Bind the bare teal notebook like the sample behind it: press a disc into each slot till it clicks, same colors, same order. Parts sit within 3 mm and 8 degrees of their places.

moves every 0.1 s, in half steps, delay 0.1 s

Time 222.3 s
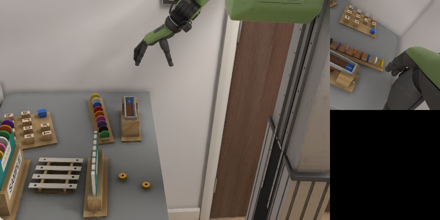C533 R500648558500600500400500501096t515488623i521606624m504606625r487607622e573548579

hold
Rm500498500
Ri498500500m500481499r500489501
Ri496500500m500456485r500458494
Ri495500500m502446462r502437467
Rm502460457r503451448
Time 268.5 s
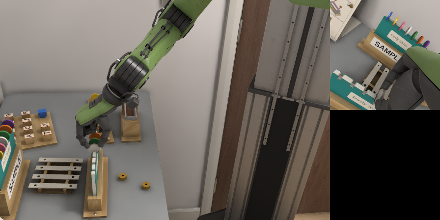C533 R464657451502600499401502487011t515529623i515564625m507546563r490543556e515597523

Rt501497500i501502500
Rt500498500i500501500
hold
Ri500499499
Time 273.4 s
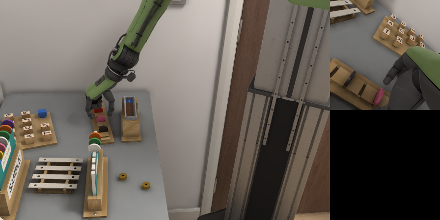C533 R457684525506600500404506471027t515518624i515575625m506543574r490540566e513575557

Rt500503500i500495500
R500502500500500500500t500503500i500495500
Rt500504500i500495500
Ri500495500
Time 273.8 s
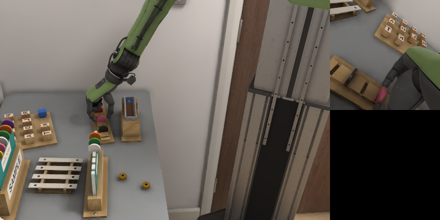C533 R457686525506600500404505471020t515521624i515569625m506543574r490540566e514577555

Rt500504500i500501500
Rt500502500i500497499
R500496500t501506499i501491498m500500498r500501498
R500480500t501510497i502486496m500500497r500500497
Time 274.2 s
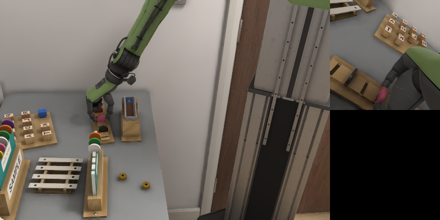C533 R457686525506600500404505471017t515524624i515568626m506543574r490540566e514577555

R499460496500500497500t501512497m500500497r500500497
R500446472t500513497i501488497m500500497r500500497
R503440443501500501500m500500497r500500497
R509440421501502504500t501513497m500500497r500500497
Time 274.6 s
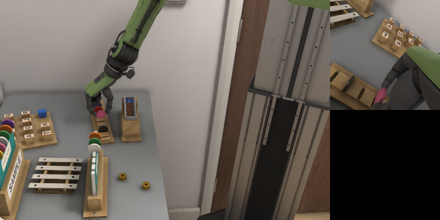C533 R456678523507600500404506471015t515524624i516565625m507543571r490540562e510570558

R514440411500504506500m500500497r500501497
R519444408500506508500
R522448405498506510500m500500497r500501498
R525450406498506510500
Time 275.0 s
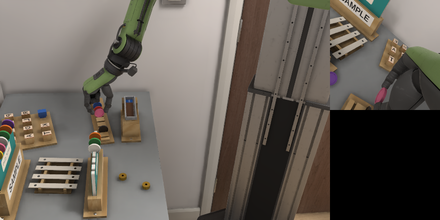C533 R459666504502600500403503474015t515524624i515565625m507543567r490541558e503563557

R527452404498508510500m500500497r500501498
R525454403500508508500
R522456403500506506500
R518460401499506504500m500502499r500501499
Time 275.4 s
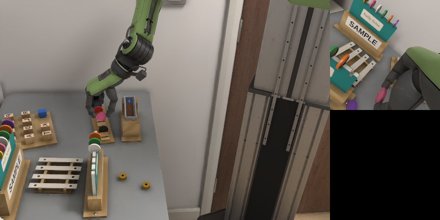C533 R464655484495600500402495479015t515524624i515565625m507543564r490542556e505571552

R515464398497506500500
R511470394497504497500
R505480397497504494500
R497502411497504491500
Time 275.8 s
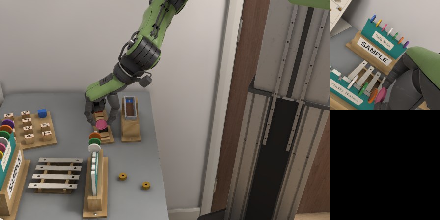C533 R467647462495600499402495483016t515524624i515565625m507545563r490543555e511588538

R491522428499504490500
R489534455502504490500
R489534477501504493500
R493522493
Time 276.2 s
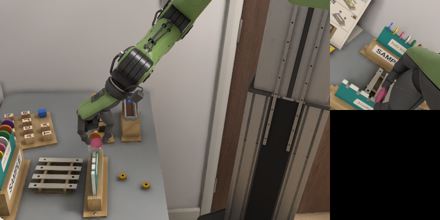C533 R466651446502600498401502486016t515524624i515565625m507545563r490543555e515598520

hold
hold
R501498501500500500500
hold
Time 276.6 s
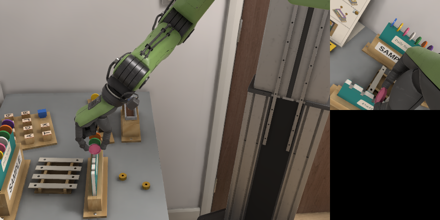C533 R465653445504600498401504487016t515524624i515565625m507545563r490543555e516599518

R500500500
R496508499501502499500
R493514499503504497500
R496518499503502497500
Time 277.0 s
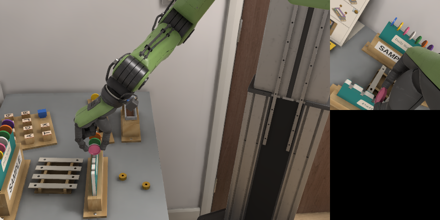C533 R464654445505600499401504488016t515524624i515565625m507545563r490543555e516599517

R499518499
R500514500500500497500
R500510500
hold
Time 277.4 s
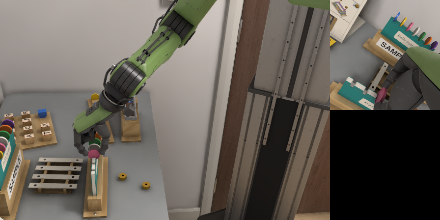C533 R464658444506600500401506489016t515524624i515565625m507545563r490543555e516600515

hold
hold
R500502500t501518496i503482495
R499504501t501519495i503481494
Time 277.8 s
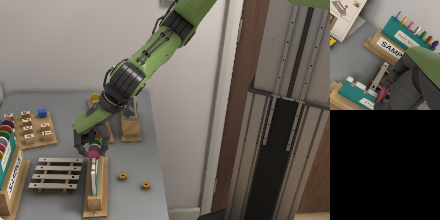C533 R464658444506600500401506489016t515524624i515565625m507545563r490543555e517600515

R499508501t501520495i503480494
R499510501t502520495
R499510501
hold
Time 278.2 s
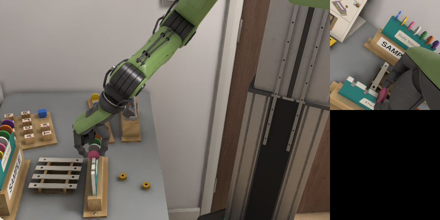C533 R464659444506600500401506489016t514524624i515565625m507545563r490543555e517600515

hold
R499506501
R500498503
R501490501
R501490501500500500500
hold
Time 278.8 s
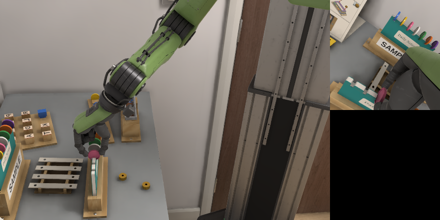C533 R464658444506600500401506489015t515525624i515565626m507545563r490543555e516600515

hold
R501496499500500500500
hold
hold
